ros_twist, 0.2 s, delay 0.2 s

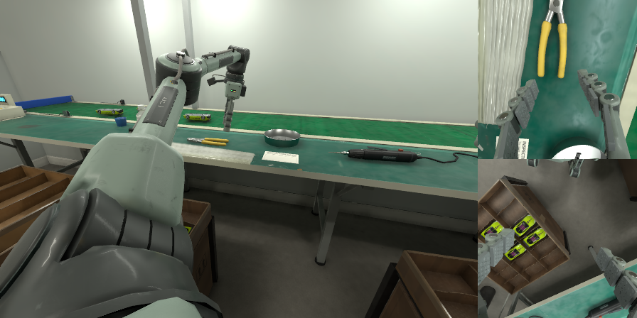R 476 68 951, 0 0 -100, 0 100 0, 116. L 443 773 833, -12 16 -98, 40 91 10, 63. Camera 113 81 1038, 44 79 -42, 87 -49 0

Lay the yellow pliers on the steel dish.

right_twist: {linear: {x: 0.000, y: 0.000, z: 0.000}, angular: {x: 0.00, y: 0.00, z: 0.00}}
right_gripper: {position: 0.116}
left_twist: {linear: {x: -0.057, y: 0.025, z: -0.087}, angular: {x: 0.03, y: 0.30, z: -0.52}}
left_gripper: {position: 0.063}
